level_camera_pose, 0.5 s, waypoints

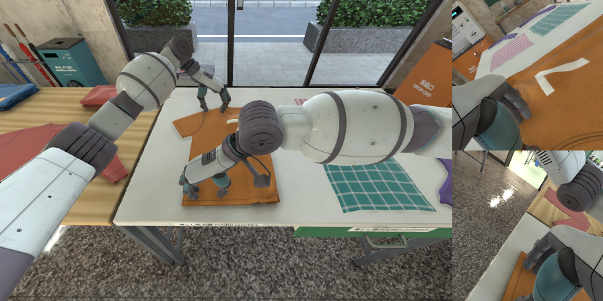R -52 446 241, 0 100 0, -100 0 0, 50, tips 21 22 154, 30 93 155, 6 93 154. L -53 447 652, 2 100 0, -100 2 1, 50, tips 22 -23 153, 30 -93 154, 6 -93 155. Base. Head 0 48. Camera 1274, 0 74 67, 100 0 0
R487611310500600500400500500050t500500500i500500500m500500500 L487612413502600500400502501050t500500500i500500500m500500500 B500500500 E500500

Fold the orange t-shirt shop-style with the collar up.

R487613310500600500400500500051 L487614413502600500400502501050t500501500m500499500
